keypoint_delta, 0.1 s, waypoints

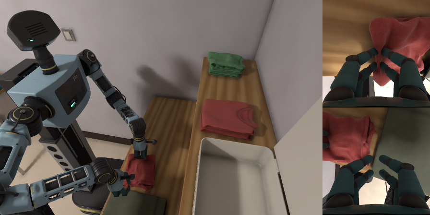R -205 810 364, 19 97 17, 5 16 -99, 12, tips 19 -14 131, 19 14 131, -19 14 131, -19 -14 131. L -148 869 562, -1 99 -12, -12 -12 -99, 2, tips 19 16 129, 19 -2 131, -19 -3 132, -19 14 131. Base. Camera 921, -3 67 74, 100 5 0

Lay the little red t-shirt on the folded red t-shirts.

R501494500499501497497500506t500501500i500500500m500500500r500500500 L501494500499500504498499495t500476487i500534471m500537468r500461473 B500500500
